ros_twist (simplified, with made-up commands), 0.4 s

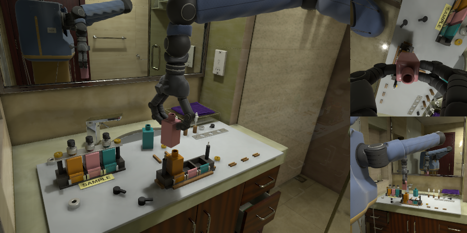R 706 -239 1039, 3 0 -100, 99 15 3, 45, tips 0 -36 161, 15 31 160, -15 31 160. Base. Camera 192 242 1348, 67 -65 -37, -68 -73 6

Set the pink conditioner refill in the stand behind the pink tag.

twist: {linear: {x: -0.041, y: -0.170, z: -0.113}, angular: {x: 0.01, y: -0.04, z: -0.47}}
gripper: {position: 0.030}
thumb: {thumb_x: 0.000, thumb_y: 0.000, thumb_z: 0.000}
index: {index_x: 0.000, index_y: 0.000, index_z: 0.000}
middle: {middle_x: 0.000, middle_y: 0.000, middle_z: 0.000}
cmd_vel: {linear: {x: 0.000, y: 0.000}, angular: {z: 0.002}}
